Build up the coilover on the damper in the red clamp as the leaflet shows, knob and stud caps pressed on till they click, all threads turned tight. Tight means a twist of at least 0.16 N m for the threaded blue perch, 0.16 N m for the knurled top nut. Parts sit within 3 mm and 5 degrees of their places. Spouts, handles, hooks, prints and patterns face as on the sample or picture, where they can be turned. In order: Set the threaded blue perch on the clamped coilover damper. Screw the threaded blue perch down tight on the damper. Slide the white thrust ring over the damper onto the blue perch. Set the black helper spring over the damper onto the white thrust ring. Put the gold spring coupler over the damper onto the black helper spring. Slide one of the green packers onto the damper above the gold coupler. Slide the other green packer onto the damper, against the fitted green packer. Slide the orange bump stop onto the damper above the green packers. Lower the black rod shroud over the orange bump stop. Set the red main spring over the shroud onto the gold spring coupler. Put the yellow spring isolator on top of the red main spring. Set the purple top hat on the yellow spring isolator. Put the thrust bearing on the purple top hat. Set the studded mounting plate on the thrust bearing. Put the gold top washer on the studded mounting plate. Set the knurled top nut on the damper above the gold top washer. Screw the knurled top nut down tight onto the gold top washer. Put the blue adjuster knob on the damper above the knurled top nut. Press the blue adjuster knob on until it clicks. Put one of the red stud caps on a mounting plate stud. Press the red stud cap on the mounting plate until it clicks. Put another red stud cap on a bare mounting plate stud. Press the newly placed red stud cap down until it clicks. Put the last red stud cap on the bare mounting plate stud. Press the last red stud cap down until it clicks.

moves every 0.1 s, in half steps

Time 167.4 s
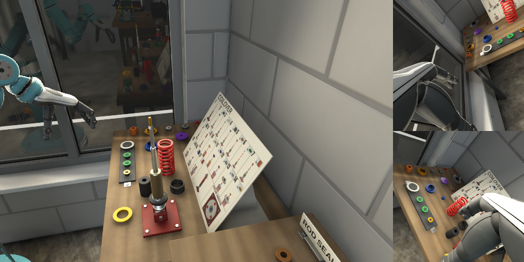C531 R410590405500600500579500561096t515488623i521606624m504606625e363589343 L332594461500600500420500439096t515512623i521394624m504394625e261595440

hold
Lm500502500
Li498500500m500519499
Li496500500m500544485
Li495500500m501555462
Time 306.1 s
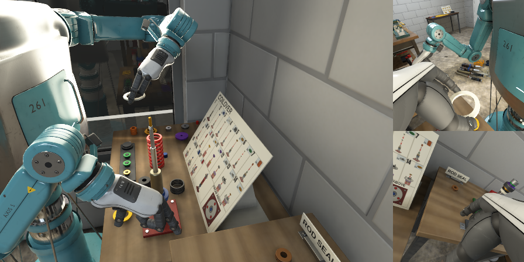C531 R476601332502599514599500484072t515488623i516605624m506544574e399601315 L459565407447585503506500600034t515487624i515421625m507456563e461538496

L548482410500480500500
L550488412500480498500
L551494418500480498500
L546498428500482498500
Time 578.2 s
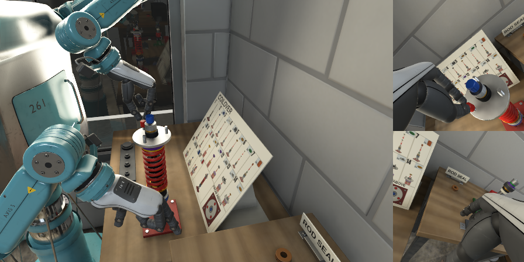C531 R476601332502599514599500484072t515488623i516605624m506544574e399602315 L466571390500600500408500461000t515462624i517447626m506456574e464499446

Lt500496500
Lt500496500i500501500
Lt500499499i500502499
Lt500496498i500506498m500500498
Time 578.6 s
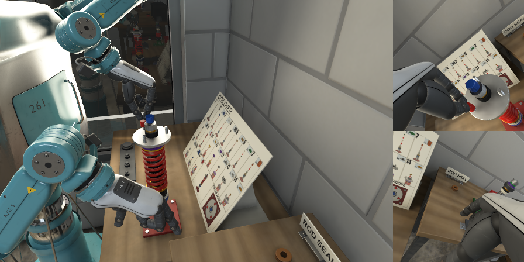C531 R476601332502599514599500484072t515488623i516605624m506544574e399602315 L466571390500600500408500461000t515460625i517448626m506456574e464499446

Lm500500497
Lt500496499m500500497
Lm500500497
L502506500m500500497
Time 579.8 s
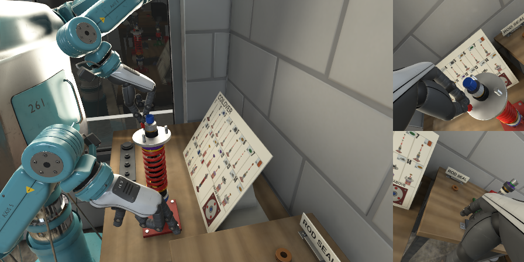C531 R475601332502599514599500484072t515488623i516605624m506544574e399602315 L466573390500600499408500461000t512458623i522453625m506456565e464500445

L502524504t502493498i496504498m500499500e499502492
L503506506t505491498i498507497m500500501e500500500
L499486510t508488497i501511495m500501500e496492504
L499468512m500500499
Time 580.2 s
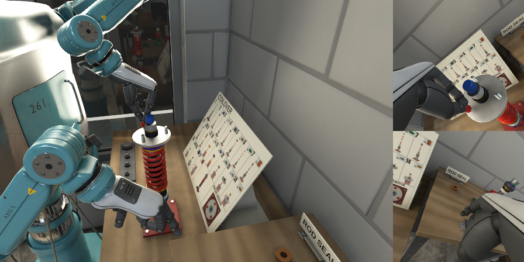C531 R476601332502599514599500484072t515488623i516605624m506544574e399602315 L467571390500600500408499461000t510456623i519452625m506456565e464499445

L497460506i501514494m500499498
L498474500i500510496m500499498
hold
Lt506497499i499504498
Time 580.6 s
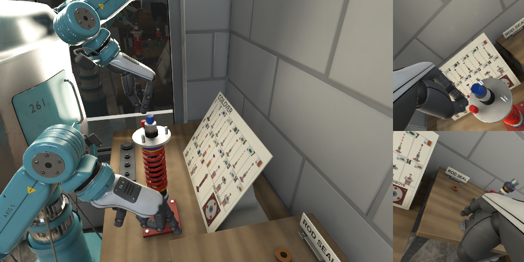C531 R476601332502599514599500484072t515488623i516605624m506544574e399601315 L466567391500600500408500461000t510456623i519452625m506455563e463496447

Lt505502501i498498500m500501503
L500500500t506495499i499504498m500501506
Lt507487496i502512495m500501503
L500488500t506490497i502509497m500500501
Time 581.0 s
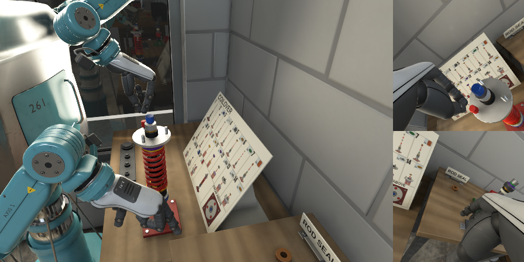C531 R476601332502599514599500484072t515488623i516605624m506544574e399601315 L466567391500600500408500461000t510457623i518451625m506456568e463496447

L500466500t505502499i500497500m500500502
L508452515500498500500t504516501i498485502m500500506
L521456540502494500500t504519501i498479501m500500506
L532476567502488500500i497483501m500500505e495486565
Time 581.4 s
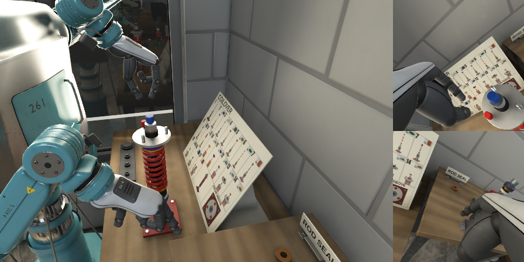C531 R476601332502599514599500484072t515488623i516605624m506544574e399601315 L469558396500600501409500458010t514471624i517436626m506456573e461493452

L542500586502484502500m500500502e488482574
L547516595502482502500i499498499e489490580
L547520597502482502500e493506581
L547520595502482502500i499500500e495518579
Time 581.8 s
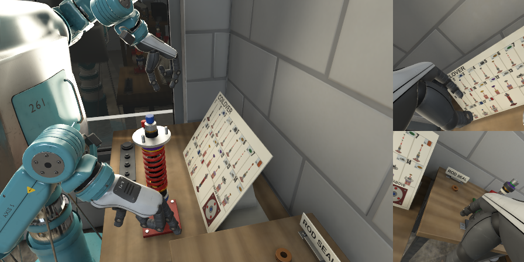C531 R476601332502599514599500485072t515488623i516605624m506544574e398601315 L479561416498600501415499447017t514476624i516431625m506456574e460491469

L547522597504482502500e493524579
L547522597504482502500e488524576
L547520597504482502500t501499500e484524572
L547520597502482500500e480524571
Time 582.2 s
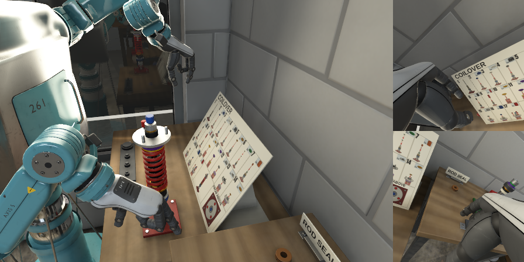C531 R476601332502599514599500485072t515488623i516605624m506544574e399602315 L488565434497600503422499438017t514476624i515431626m506456574e457496486

L547520597502482500500
L547520595502482502500
L549522595502482502500
L547524595502484500500
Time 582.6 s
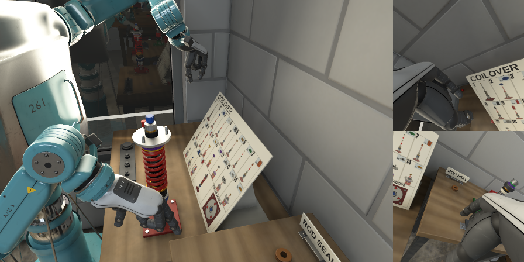C531 R476601332502599514599500484072t515488623i516605624m506544574e399601315 L498569454495600503431499428017t515475624i515431626m506456574e453503499

L547526595500488498500
L545528596497492494500
L545532596495496492500
L545538594493500491500
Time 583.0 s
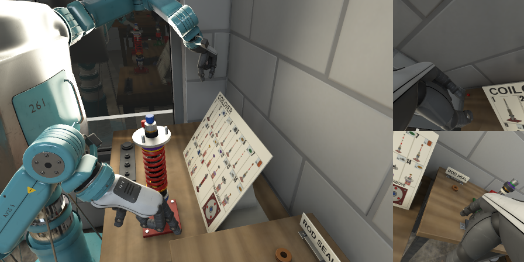C531 R476601332502599514599500484072t515488623i516605624m506544574e399601315 L509576477498600500436499423017t515475624i515431626m506456574e447511510

L543540594492502487500
L539546592492504487500e461556547
L536554589491504489500
L532562585493500489500
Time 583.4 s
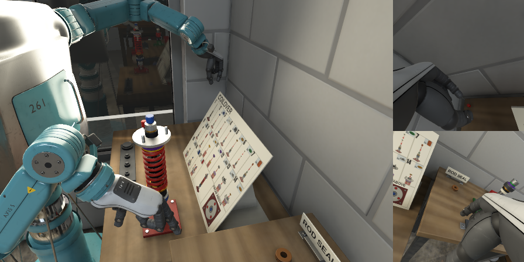C531 R476601333502599514599500484072t515488623i516605624m506544574e399602315 L518587496506600494434499425017t515475624i515431626m506456574e439521519

L525568580495498491500
L518576574495498494500
L512584571498496496500
L508586568500492498500
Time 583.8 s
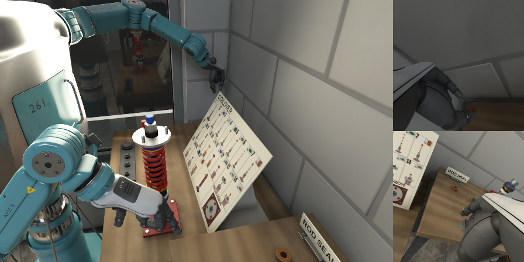C531 R476601332502599514599500484072t515488623i516605624m506544574e399602315 L521601510509599492436500423017t515475624i515431626m506456574e436528521

L507588564500492500500
L507588564500492500500
L505588564502492500500
L505584564502492498500
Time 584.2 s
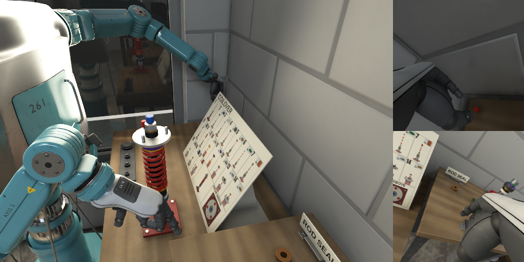C531 R476601332502599514599500484072t515488623i516605624m506544574e399602315 L522620524509599493440500420017t515475624i515431626m506456574e440535519

L505582560500494498500
L504570552500494500500
L502550538
L502530522
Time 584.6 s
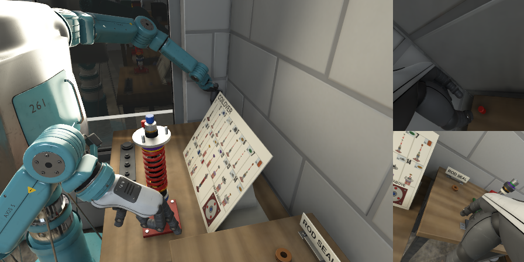C531 R476601332502599514599500484072t515488623i516605624m506544574e399602315 L523635536509599493444499417017t515475624i515431626m506456574e445544514

L501512510
hold
L500500500500498500500
hold
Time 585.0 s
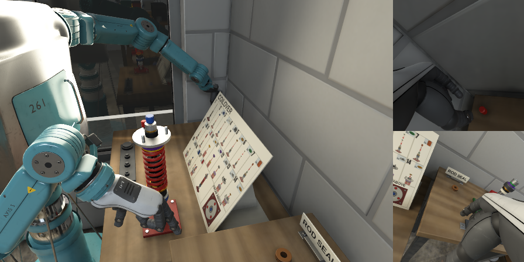C531 R476601332502599514599500484072t515488623i516605624m506544574e399602315 L523636537509599493444500417017t515475624i515431626m506456574e446546513

L502504498
L506520497
L511538495
L511546495
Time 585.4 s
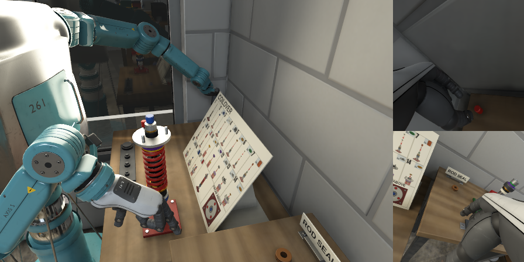C531 R476601332502599514599500484072t515488623i516605624m506544574e399602315 L524640536509599493444500417017t515475624i515431626m506456574e448549510

L511546495
L508542499
L506536499
L504532500
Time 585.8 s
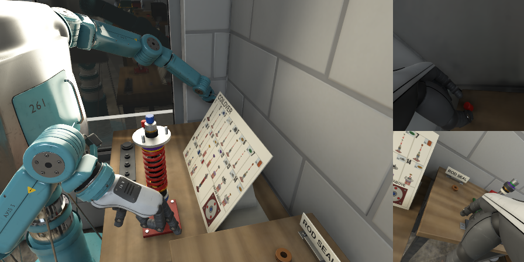C531 R476601332502599514599500484072t515488623i516605624m506544574e399602315 L526650535509599493444499417017t515475624i515431626m506456574e451559502

L502528498
L500518500
hold
hold
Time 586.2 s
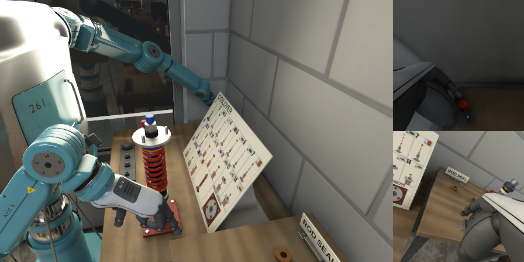C531 R476601332502599514599500484072t515488623i516605624m506544574e399602315 L526653535509599493444500417016t515475624i515431626m506456574e452564497

Lt500498500i500504499
Lt500496501i500507500
Lt500496500i500506500
Lt500496500i501505500
Lt500495500i501506500
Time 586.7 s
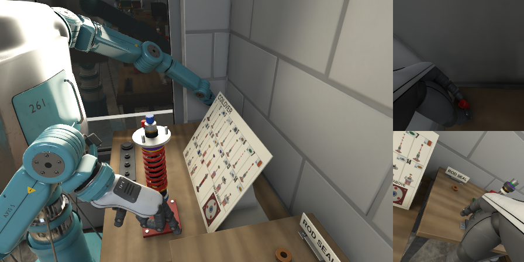C531 R476601332502599514599500484072t515488623i516605624m506544574e399602315 L526653535509599493444500417009t515471624i515437626m506456574e452564497

Li501506500
Lt500496500i501506500
Lt500495500i501507500
Lt500495499i501506498
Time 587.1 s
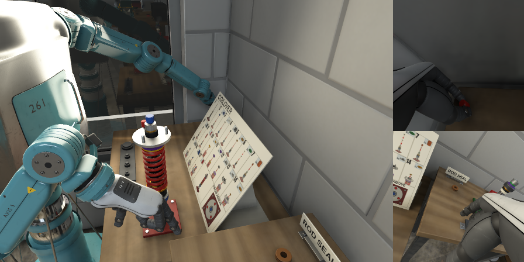C531 R476601332502599514599500484072t515488623i516605624m506544574e399602315 L526653535509599494444500417004t515468625i516442627m506456574e452564497

Lt500490497i501510496m500500497
Lt501486495i502514494
Li502513495m500500497
Lt502485495i503515495m500500497
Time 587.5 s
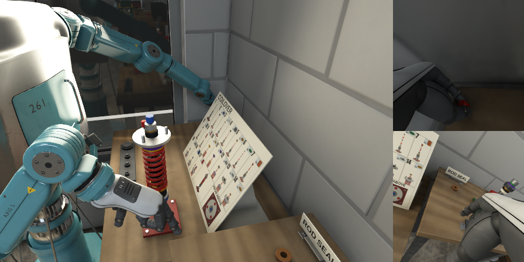C531 R476601332502599514599500484072t515488623i516605624m506544574e399602315 L526653535509599493444500417002t515467624i516443626m506456571e452564497

Lm500500497
Lm500500497
hold
L502488500i501515494m500500497
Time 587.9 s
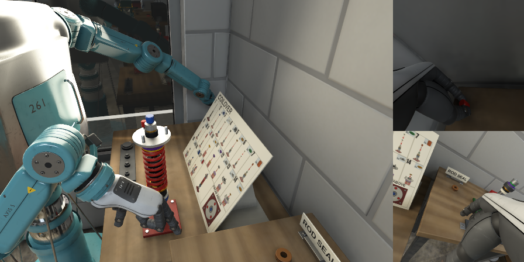C531 R476601332502599514599500484072t515488623i516605624m506544574e399602315 L526653535509599493444500417002t515466624i517443626m506456568e452564497

L502466500
L500444500
L498434500m500500497
L498430500
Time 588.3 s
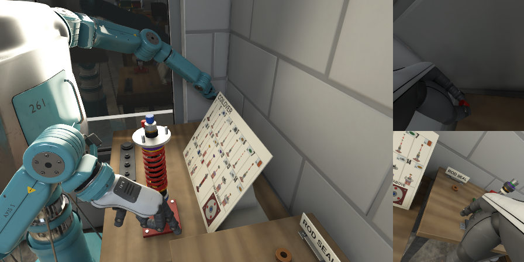C531 R476601332502599514599500484072t515488623i516605624m506544574e399602315 L527645535509599494444500417002t515466624i516444626m506456566e450553506

L498430500500500500500
L500430498
L498430496500502500500e477452531
L494428485500508500500e471450531
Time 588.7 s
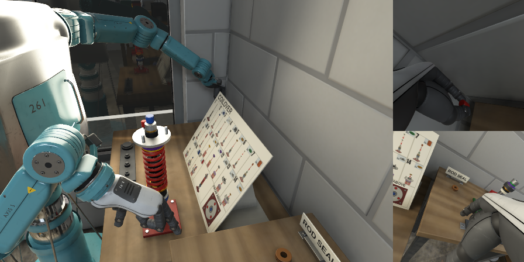C531 R476601332502599514599500484072t515488623i516605624m506544574e399602315 L526628535510599494444500417002t515466624i516444626m507456563e445542514

L486424467500518500500e458452539
L479426442498526500500e450458540
L475436420498534502500
L473446406500538502500
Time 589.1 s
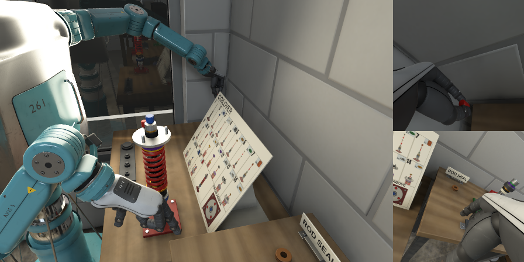C531 R476601332502599514599500484072t515488623i516605624m506544574e399602315 L522613524509599492430500428002t515466624i516444626m507456563e436533522

L471450405500540500500
L471448403498540500500
L473448402498538502500
L473448402498538502500
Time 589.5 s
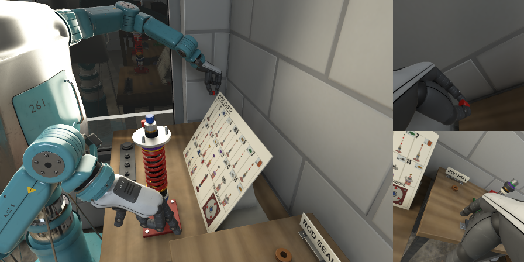C531 R476601332502599514599500484072t515488623i516605624m506544574e399602315 L516601504506599490413501451002t515466624i516444626m507456563e428531526

L473450402500540502500e491484505
L473450402500540500500
L473450402498540500500
L473450404498538502500
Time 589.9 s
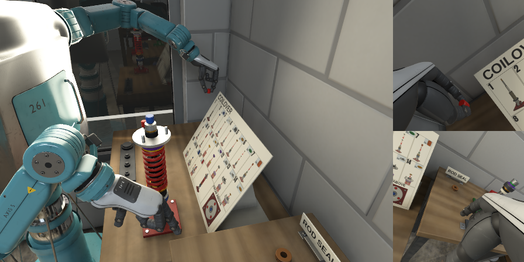C531 R476601332502599514599500484072t515488623i516605624m506544574e399602315 L510591483503599489403501478002t515466624i516444626m507456563e427528526

L473448404500538502500
L473448402500540500500
L471448403498540500500e525474487
L473448402498538500500
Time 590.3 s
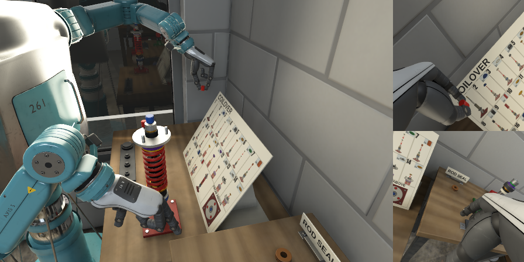C531 R476601332502599514599500484072t515488623i516605624m506544574e399601315 L504579463500599489400500506002t515466624i516444626m507456563e431525524

L473448404498538500500
L473450404500538502500
L473448402500540502500
L473448402500540500500e542460461
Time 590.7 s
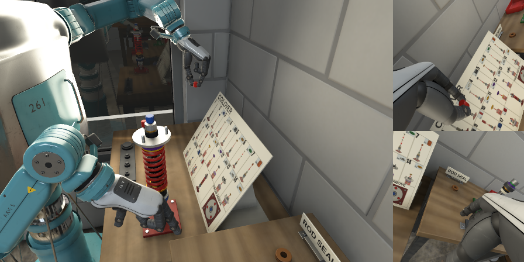C531 R476601332502599514599500484072t515488623i516605624m506544574e398601315 L498569442496599490406500534002t515466624i516444626m507456563e439518518

L473450404498538500500
L473454404498538500500
L473462402498540500500
L471474403500540500500t503486496m500499499
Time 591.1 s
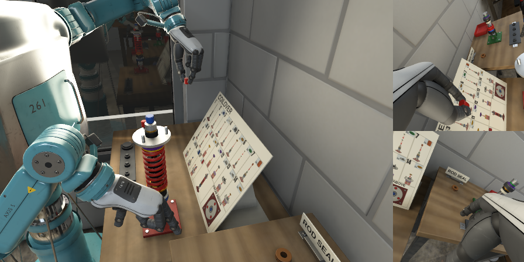C531 R476601332502599514599500484072t515488623i516605624m506544574e399602315 L492559422494599491419500559002t515466624i516444626m507456563e448511509

L473486404500538500500e545476437
L473498404498538502500
L473508406498540500500
L474518408498538500500
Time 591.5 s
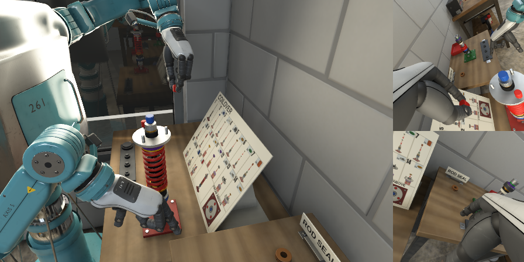C531 R476601332502599514599500484072t515488623i516605624m506544574e398601315 L486557404491599493437500577003t516467625i516444626m507455563e458508495

L474522410500538500500
L478528426500532500500e533512436
L484536449498520500500
L493542475498510500500
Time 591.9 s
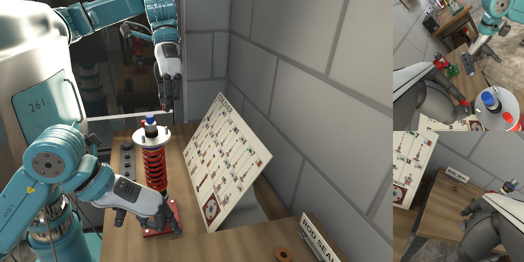C531 R476601332502599514599500484072t515488623i516605624m506544574e398601315 L481564386490599496459500591003t516467625i516444626m507455563e465511482

L497544490
L500534498
hold
L500504502
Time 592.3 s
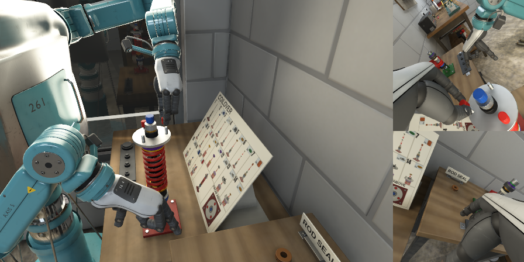C531 R476601332502599514599500484072t515488623i516605624m506544574e398601315 L481570384489599496460500592003t516467625i516444626m507455563e466515481

hold
hold
L502504500
L504510498
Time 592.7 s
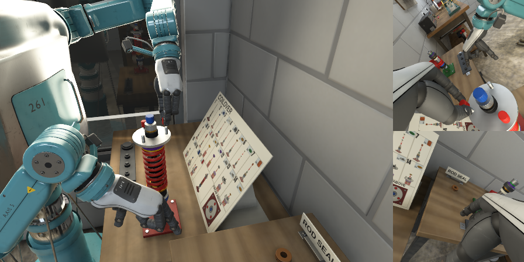C531 R476601332502599514599500484072t515488623i516605624m506544574e398601315 L481571385489599495460500592003t516467625i516444626m507455563e466515481

L504516498
L502518500t500485495
L500518500
L500516500
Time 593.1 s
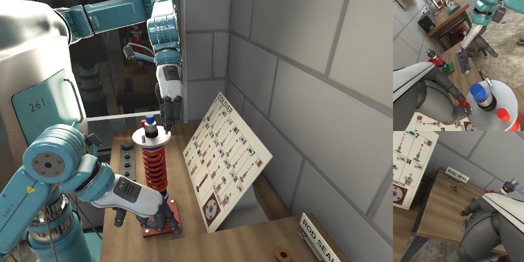C531 R476601332502599514599500484072t515488623i516605624m506544574e398601315 L481575384489599495460500592003t515467625i516444626m507455563e467517480

L500510502
L500504504
L499500506
hold
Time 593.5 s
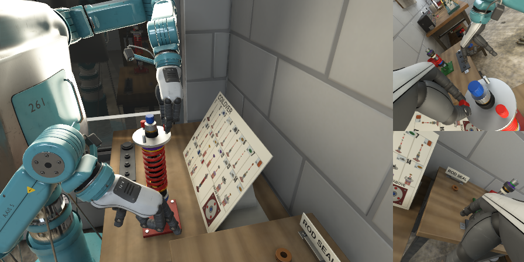C531 R476601332502599514599500484072t515488623i516605624m506544574e398601315 L481575385489599495460500592002t515467624i516444626m507455563e467518481

L500500504
hold
hold
hold
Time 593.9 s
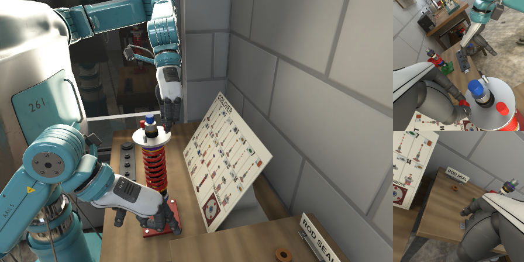C531 R476601332502599514599500484072t515488623i516605624m506544574e398601315 L481575385489599495460500592002t515467624i516444626m507455563e467518481

Lt501493498i501507498
Lt499500500i500501500
Lt500501500i500499500
Lt500501500i500499500
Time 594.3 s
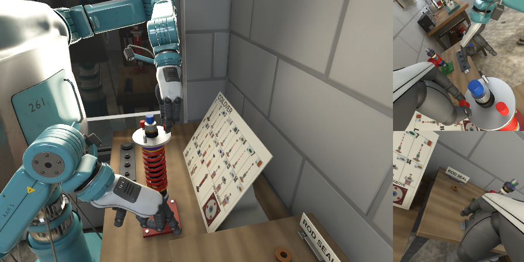C531 R476601332502599514599500484072t515488623i516605624m506544574e398601315 L481575385489599495460500592005t515468625i516442626m507455563e467518481

Lt500502500i500498500
Lt500503500i500497500
Lt500506500i499492499m500501504
Lt500503500i499494499
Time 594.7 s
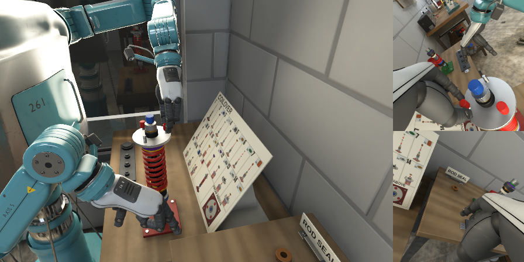C531 R476601332502599514599500484072t515488623i516605624m506544574e398601315 L481576386489599495460500592011t515473625i515437626m507456565e467518481

Lt500500499m500501508
Lt500498500m500500505
L500492500t500499500
L500480500m500500502
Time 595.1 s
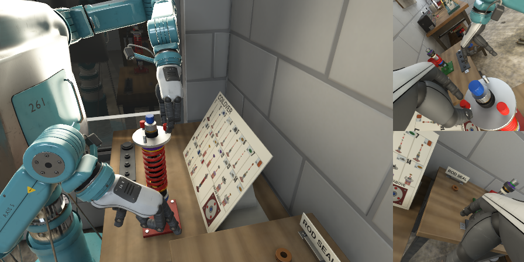C531 R476601332502599514599500484072t515488623i516605624m506544574e398601315 L481574386489599496460500592012t515472625i515434625m507456570e467517481

L498476498502500496500m500500502e496478500
L498484498505500489500e496470496
L498490498506500485500m499500502
L498494498507500487500m499500502
